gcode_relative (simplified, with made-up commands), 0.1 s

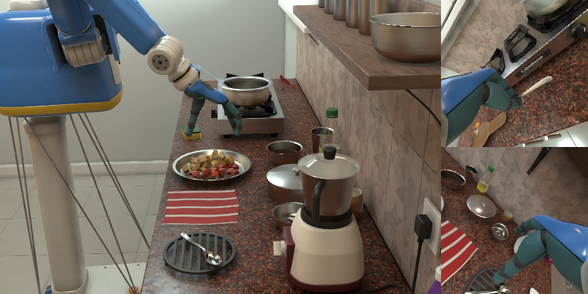R 401 -462 289, 0 0 -100, 100 0 0, 96, tips 15 -12 123, 21 106 124, 4 106 125. L 389 594 106, -1 5 -100, -99 -10 1, 0, tips 14 -41 125, 17 -50 125, 6 -44 68. Base. Camera 315 -1699 736, 8 93 -37, 100 -9 -3

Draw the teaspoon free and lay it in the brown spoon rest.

T1 G91 G1 X0.0 Y0.4 Z0.2
T2 G91 G1 X0.0 Y0.3 Z-0.2 A0.0 B0.0 C0.0 S0.5
M100 (base) 2.4 29.5 0.0
